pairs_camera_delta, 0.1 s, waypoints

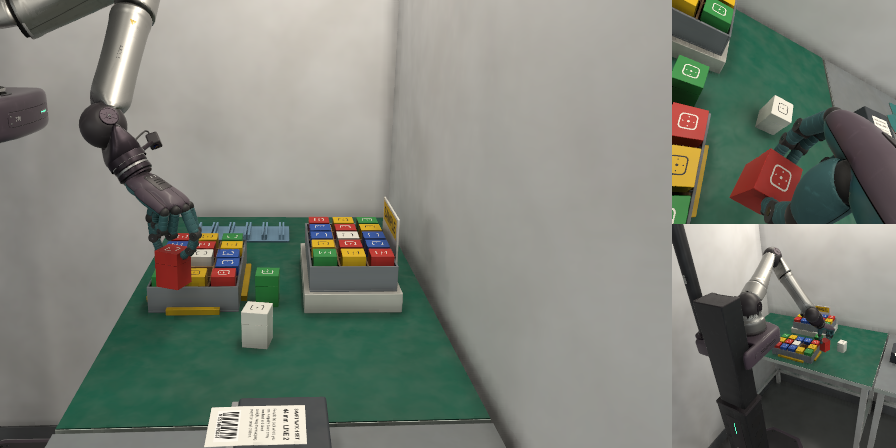R -284 41 1093, -2 96 29, 95 12 -30, 40, tips 15 19 124, 23 74 126, 6 74 125, -10 41 57, -22 41 51. Base. Camera 520, 3 -96 -29

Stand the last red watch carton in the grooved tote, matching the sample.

position x=+9 y=-28 z=+92 rotation rx=+0.5 ry=-15.3 rz=-4.6 grip=-14 thumb thumb_x=+1 thumb_y=+13 thumb_z=-2 index index_x=-1 index_y=-7 index_z=-1 middle middle_x=+0 middle_y=-6 middle_z=-1 ring ring_x=+0 ring_y=+1 ring_z=-1 little little_x=+0 little_y=+0 little_z=-1 | base forward=+0 left=+0 turn_left=+0.0
